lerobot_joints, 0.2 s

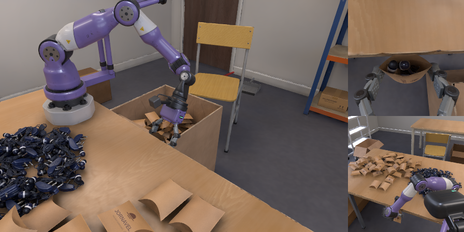R joints -45 58 85 42 54 -77, 286 122 713, 0 -55 -83, -100 -1 0, 67. Camera 715 -288 1171, -58 63 -52, 73 68 1
{"j1.pos": -45.0, "j2.pos": 57.7, "j3.pos": 85.4, "j4.pos": 42.2, "j5.pos": 54.3, "j6.pos": -76.6, "grip.pos": 82}

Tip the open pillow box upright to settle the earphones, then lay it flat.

{"j1.pos": -38.8, "j2.pos": 45.5, "j3.pos": 97.4, "j4.pos": 24.3, "j5.pos": 47.8, "j6.pos": -68.3, "grip.pos": 79}
